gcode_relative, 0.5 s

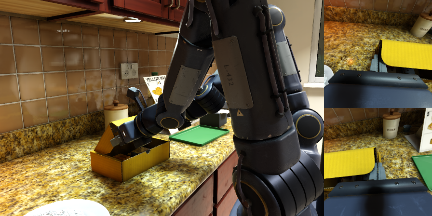R 472 -71 117, 86 -10 -50, -13 -99 -2, 2. L 491 131 117, 86 -7 -50, -7 -100 1, 2. Base. Camera 5 635 341, 54 -82 -19, -84 -54 -2

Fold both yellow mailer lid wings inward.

T1 G91 G1 X-7.9 Y2.2 Z-19.2 A-1.1 B-11.3 C0.5 S0.0
T2 G91 G1 X-7.8 Y-0.1 Z-19.3 A-1.3 B-11.4 C-0.2 S0.0
